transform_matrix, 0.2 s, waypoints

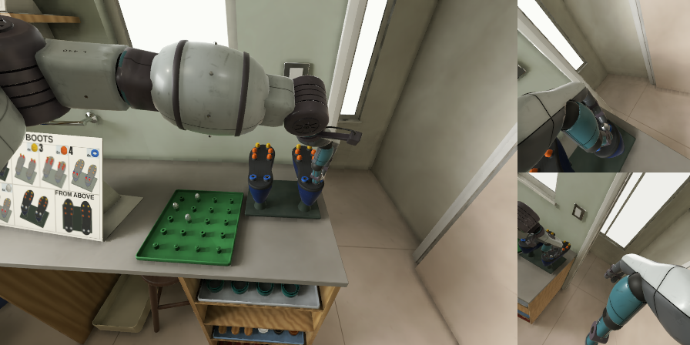R 469 -432 470, 0 0 -100, 100 0 0, 119, tips 21 -14 152, 30 130 154, 6 130 155. L 713 -143 174, 1 -2 -100, -86 52 -2, 8, tips 22 -37 153, 24 -78 154, 9 -55 84. Base. Head 3 36. Camera 243 5 515, 81 4 -59, 5 -100 0
right matrix: 0.000 1.000 0.002 0.469 1.000 0.000 -0.003 -0.432 -0.003 0.002 -1.000 0.470; gripper: 0.119; thumb: 0.021 -0.014 0.152; index: 0.030 0.130 0.154; middle: 0.006 0.130 0.155
left matrix: -0.518 -0.855 0.010 0.713 -0.855 0.518 -0.016 -0.143 0.008 -0.017 -1.000 0.174; gripper: 0.008; thumb: 0.022 -0.037 0.153; index: 0.024 -0.078 0.154; middle: 0.009 -0.055 0.084
base: 0.000 0.000 0.000
head: 0.053 0.628

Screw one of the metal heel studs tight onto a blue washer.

right matrix: -0.001 1.000 0.002 0.469 1.000 0.001 -0.002 -0.433 -0.002 0.002 -1.000 0.469
left matrix: -0.117 -0.993 0.022 0.712 -0.993 0.117 0.000 -0.142 -0.003 -0.022 -1.000 0.174; thumb: 0.023 -0.038 0.152
